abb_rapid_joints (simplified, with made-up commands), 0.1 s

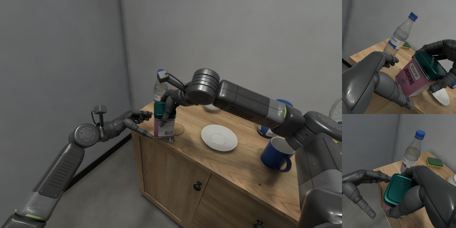R joints 77 63 -60 117 57 -73 83, 542 -245 134, 16 39 -91, 92 -38 0, 75, tips 15 -2 125, 21 88 125, 4 88 125, -13 89 122, -28 85 110. L joints 57 -1 -44 68 78 -44 32, 559 -203 85, -35 -87 -34, -93 38 0, 96, tips 15 12 123, 21 -106 124, 4 -106 125, -13 -107 122, -28 -104 102. Torso joints 204. Camera 141 -45 500, 67 -40 -63, -47 -88 6
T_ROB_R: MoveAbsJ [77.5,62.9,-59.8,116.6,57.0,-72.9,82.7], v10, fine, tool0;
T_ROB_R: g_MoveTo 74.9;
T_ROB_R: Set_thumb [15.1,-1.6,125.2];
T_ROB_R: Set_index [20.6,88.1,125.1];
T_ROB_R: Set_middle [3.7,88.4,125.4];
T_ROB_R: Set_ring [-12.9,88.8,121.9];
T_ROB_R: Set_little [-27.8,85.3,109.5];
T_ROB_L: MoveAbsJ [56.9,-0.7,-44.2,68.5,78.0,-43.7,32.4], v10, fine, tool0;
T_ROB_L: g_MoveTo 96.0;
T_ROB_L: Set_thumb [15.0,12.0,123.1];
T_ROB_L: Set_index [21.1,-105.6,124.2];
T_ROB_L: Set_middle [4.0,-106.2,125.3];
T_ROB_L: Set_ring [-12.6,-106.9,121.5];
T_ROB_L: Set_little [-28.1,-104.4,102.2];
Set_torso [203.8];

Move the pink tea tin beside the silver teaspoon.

T_ROB_R: MoveAbsJ [77.5,62.6,-59.7,116.5,57.1,-72.9,82.5], v30, fine, tool0;
T_ROB_R: g_MoveTo 59.8;
T_ROB_R: Set_thumb [14.1,34.4,125.2];
T_ROB_R: Set_index [20.5,62.1,123.1];
T_ROB_R: Set_middle [4.1,74.3,123.0];
T_ROB_R: Set_ring [-12.5,80.4,121.6];
T_ROB_R: Set_little [-26.8,82.3,110.5];
T_ROB_L: MoveAbsJ [56.9,-0.8,-44.2,68.4,77.8,-43.6,32.5], v20, fine, tool0;
